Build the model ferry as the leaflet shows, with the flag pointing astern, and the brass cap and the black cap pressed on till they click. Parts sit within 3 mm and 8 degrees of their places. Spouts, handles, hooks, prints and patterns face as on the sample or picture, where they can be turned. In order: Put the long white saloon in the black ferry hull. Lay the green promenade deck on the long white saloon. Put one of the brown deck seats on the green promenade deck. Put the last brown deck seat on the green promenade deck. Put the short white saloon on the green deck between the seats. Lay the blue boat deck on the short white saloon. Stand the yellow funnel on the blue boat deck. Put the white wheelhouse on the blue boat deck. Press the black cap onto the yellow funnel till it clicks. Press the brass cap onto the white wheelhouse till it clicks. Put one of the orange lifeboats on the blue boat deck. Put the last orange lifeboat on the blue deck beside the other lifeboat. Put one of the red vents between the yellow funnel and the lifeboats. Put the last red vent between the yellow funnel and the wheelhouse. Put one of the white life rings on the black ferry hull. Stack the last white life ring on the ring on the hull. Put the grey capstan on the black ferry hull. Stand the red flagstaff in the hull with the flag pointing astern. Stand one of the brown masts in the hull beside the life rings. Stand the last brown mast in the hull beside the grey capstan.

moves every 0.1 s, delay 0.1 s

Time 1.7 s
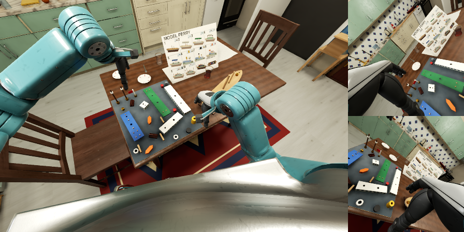C558 R529604318500600500482500598096t515488623i521606624m504606625e576605264 L454580345500600500518500402096t515512623i521394624m504394625e401556282 E489558

hold
R499500500
R495499501500499501500
R487497502500498503500e498498508
R478495502500496504500e498496514
R470494502500495505500e496494519
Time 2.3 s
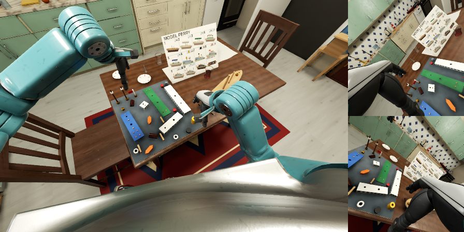C558 R525603319498600500480500598096t515488623i521606624m504606625e575604267 L454580345500600500518500402096t515512623i521394624m504394625e401556282 E489558

R463493501500494507500e494492523
R457492499500493508500e493489528
R453492496499492508500e492486532
R451493493497492507500e491482535
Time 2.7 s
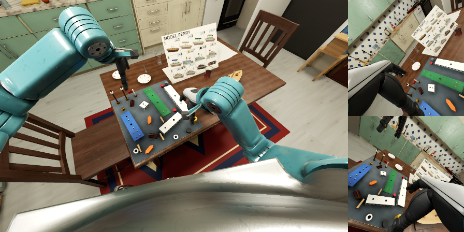C558 R508600319488599499472497596096t515488623i521606624m504606625e572600279 L454580345500600500518500402096t515512623i521394624m504394625e401556282 E489558

R452495490496492505500e490477537
R455499488495493504500e490473537
R460504487494495502500e491469537
R467509487493497499500e492464537
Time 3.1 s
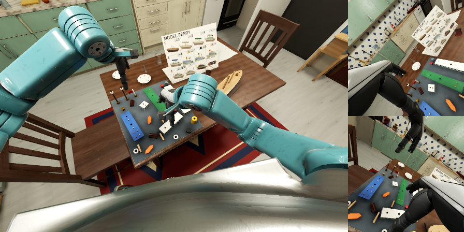C558 R491598315483598494463500593096t515488623i521606624m504606625e569592290 L454580345500600500518500402096t515512623i521394624m504394625e401555282 E489558

R476514490493500496500e492460536
R486519496493504494500e494457533
R496521504493509492500e495454530
R506522512495513491500e496452526
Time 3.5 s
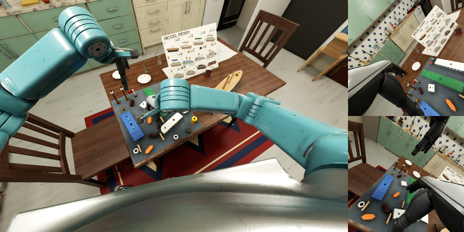C558 R480605311489598483465512593096t515488623i521606624m504606625e565572308 L454580345500600500518500402096t515512623i521394624m504394625e401555282 E489558

R515521520497516491500e497451522
R523518529499519491500e499451518
R529513536501522492500e499451514
R533507540503524493500e499453510
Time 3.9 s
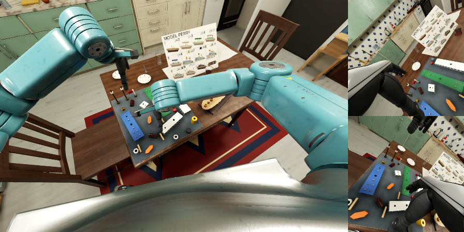C558 R488614321498598481490519598096t515488623i521606624m504606625e564552316 L454580345500600500518500402096t515512623i521394624m504394625e401556282 E489558

R535502542505525494500e500456507
R536497542506524495500e500460504
R535493540507523496500e501464501
R533489537508521498500e502467499
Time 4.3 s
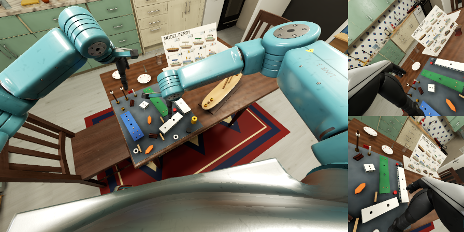C558 R501614336500599487522513597096t515488623i521606624m504606625e564538318 L454580345500600500518500402096t515512623i521394624m504394625e401555282 E489558

R529488531507518499500e500474499
R524489525506514499500e500480499
R518491519505510499500e499486499
R511493512503507500500e499491499
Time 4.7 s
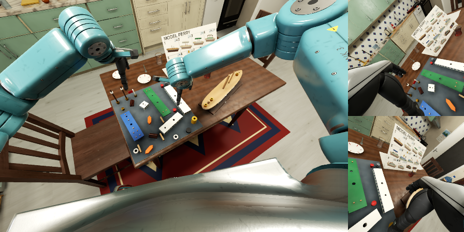C558 R513610349500600497547503588096t515488623i521606624m504606625e565526317 L454580345500600500518500402096t515512623i521394624m504394625e401555282 E489558

R505497504501503500500e501495499
hold
R500501500
hold
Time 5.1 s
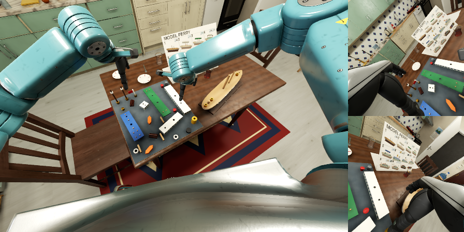C558 R516608353500600500552501585096t515488623i521606624m504606625e565524317 L454580345500600500518500402096t515512623i521394624m504394625e401555282 E489558

hold
hold
L500499500
R500499500e500501500 Le500501501
Re501502501 Le500503503
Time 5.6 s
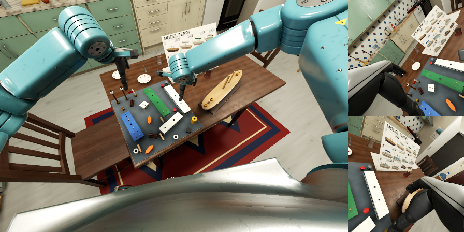C558 R516608353500600500552500585096t515488623i521606624m504606625e565524317 L454580345500600500518500402096t515512623i521394624m504394625e401555282 E489558

Re502503501 Le500505504
Re502504501 L500499500e500506504
Re503504501 Le500506505
Re503506501 Le500507506
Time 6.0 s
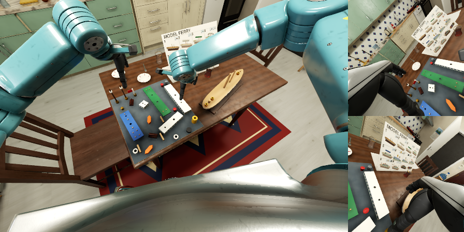C558 R516605352500600500552500585096t515488623i521606624m504606625e566522316 L454576344500600500518500402096t515512623i521394624m504394625e401554282 E489558

R500499500e504506502 Le500508507
Re504507502 L500499500e501509508
Re504508502 Le501510508
Re504509502 Le501510509
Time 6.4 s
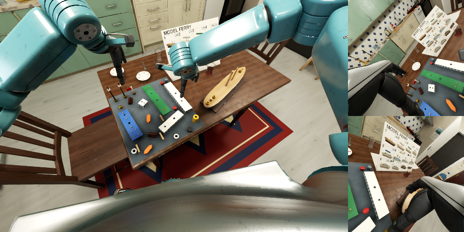C558 R517598350500600500552500585096t515488623i521606624m504606625e568518315 L455570342500600500518500402096t515512623i521394624m504394625e401551283 E489558

Re504509502 Le501510510
Re505510502 Le502511511
Re505510502 Le502511511
Re504511502 Le502511511
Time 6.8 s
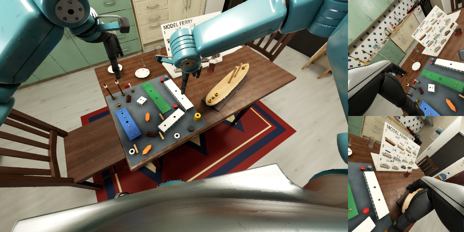C558 R518588346500600500552500585096t515488623i521606624m504606625e571513312 L455560338500600500518500402096t515512623i521394624m504394625e403546285 E489558

Re504511502 L500499500e503510511
Re504511502 Le503510511
Re504512502 Le502509511
Re504513502 Le500506510
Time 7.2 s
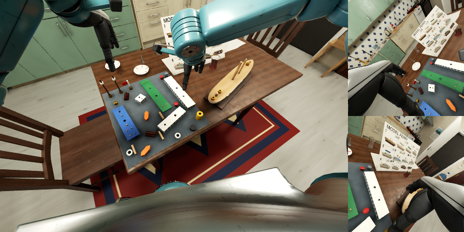C558 R518580343500600500552500585096t515488623i521606624m504606625e573508309 L456551335500600500518500402096t515512623i521394624m504394625e404541285 E489558

Re504513502 L500500500e498502508
Re503511502 Le496498506
Re502511502 Le496497505
Re502512502 Le497498505
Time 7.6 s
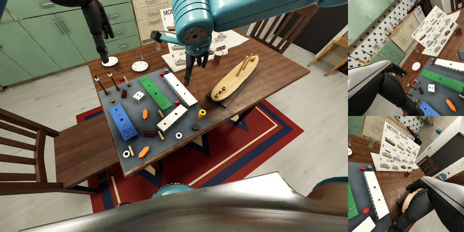C558 R519570338500600500552500585096t515488623i521606624m504606625e576504306 L457542331500600500518500402096t515512623i521394624m504394625e404533284 E489558

Re502512502 Le498500505
Re502512502 Le498500505
R500501500e502510502 L500500500e498500504
Re501509502 L500501500e499501503
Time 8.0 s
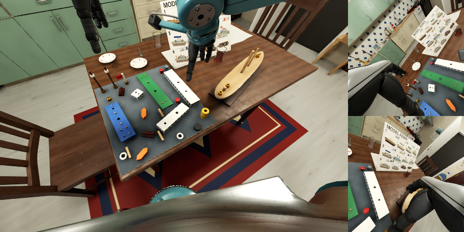C558 R520560334500600500552500585096t515488623i521606624m504606625e578500303 L458532326500600500518500402096t515512623i521394624m504394625e404523282 E489558

Re500507502 Le499500502
Re500506501 L500501500e499500502
L500501501
R500502501 L500501501
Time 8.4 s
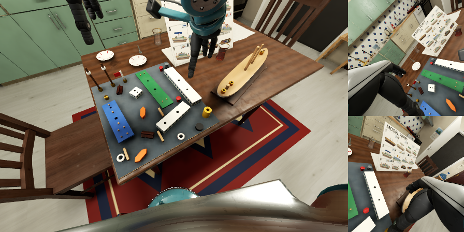C558 R520556331500600500552500585096t515488623i521606624m504606625e579497301 L458527324500600500518500402096t515512623i521394624m504394625e404519280 E489558

hold
R500501500
hold
hold
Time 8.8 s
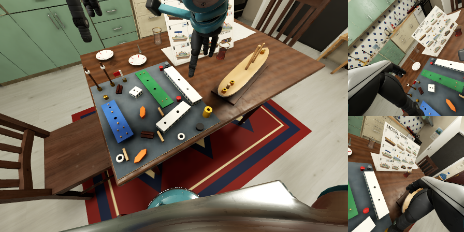C558 R520555331500600500552500585096t515488623i521606624m504606625e579497300 L458527324500600500518500402096t515512623i521394624m504394625e404518280 E489558

hold
R497514508500505500500t500502501i500498501m500498500 L488497493e486494490
R494528518500511500500t500507501i500493501m500492500 L476494485e474485478
R490539525500515499500t500511501i500489501m500488500 L466491479e465481467
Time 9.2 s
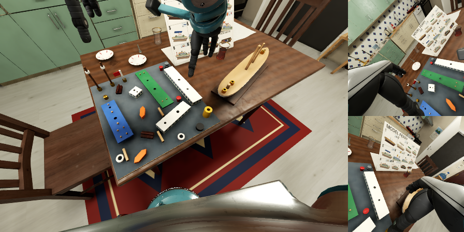C558 R520557332500600500554500584096t515488623i521605624m504606625e577498301 L457526323500600500518500402096t515512623i521394624m504394625e402517279 E489558

R489542528501517500500t500512501i500487500m500488500 L463489476e464480460
R490546529501518500500t500512500i500489500m500488500 L461488475e464483455
R490546529501518500500t500502500i500501500m500499500 L461489475e468485453
R490544527500517500500t500510500i500495500m500496500 L461490476e472492455
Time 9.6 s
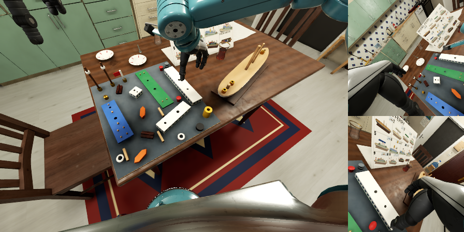C558 R516576345500600500575500566072t515503625i521589625m504590625e562511309 L440521312500600500518500402096t515512623i521394624m504394625e384508258 E489558

R491537524501515500500t500503500i500498500 L461488475e477499461
R494530516501510500500t500504500m500495500 L461488474e481505467
R496524510501505500500m500499500 L461489475
R499514504t500513499i500491500m500496500 L462488475
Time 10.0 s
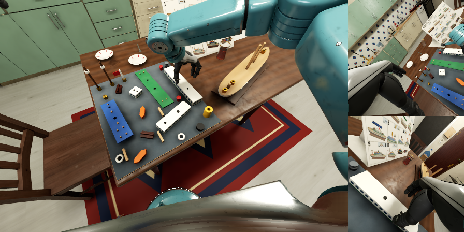C558 R513590353501600500586500552065t515507625i521588626m504588625e553520311 L423516302500600500518500402096t515512623i521394624m504394625e375509243 E489558

R500505501t500501500i500498500m500498500 L462488475
Rt500506500i500496500m500496500 L461489476
Rt500495500i500502500m500499500 L461489476
R500500500500501500500 L464490477
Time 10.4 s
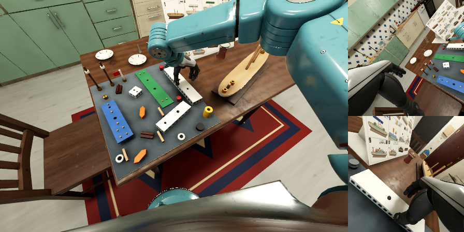C558 R512593354500600500586499551056t515513625i521584626m504585625e553521312 L407511292500600500518500402096t515512623i521394624m504394625e370513232 E489558

L469491480
L476493485
L483495490
L491497495
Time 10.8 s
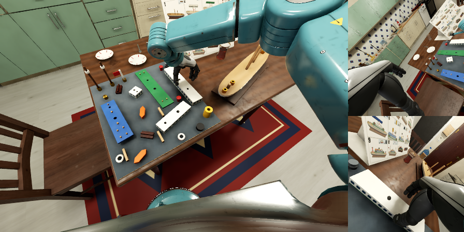C558 R512593354500600500586499550060t515509624i521585626m504585625e552522312 L395508284500600500518500402096t515512623i521394624m504394625e368516226 E489558

L497499498
hold
hold
R499505500
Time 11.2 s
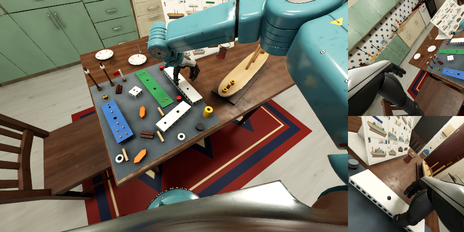C558 R512593354500600500586499550060t515509624i521585626m504585625e552521312 L394507283500600500518500402096t515512623i521394624m504394625e368516225 E489558

R499510500
R499512500
R500511500t500503500i500498500m500497500
R500509500t500505500i500496500m500495500
